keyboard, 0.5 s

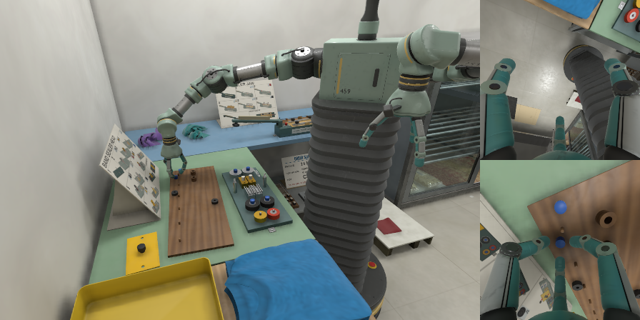R -328 631 1123, 0 100 0, 78 0 -63, 37, tips 0 -27 147, 23 13 146, -23 13 147. L 394 314 652, 0 100 0, -91 0 41, 142, tips 0 82 147, 71 -41 147, -71 -41 147. Base. Camera 674, -2 46 89, 100 4 0

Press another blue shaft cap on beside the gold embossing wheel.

R> d1 f14 e1 l1 x11 thumb 0 7 0 index -5 -3 0 middle 6 -4 0
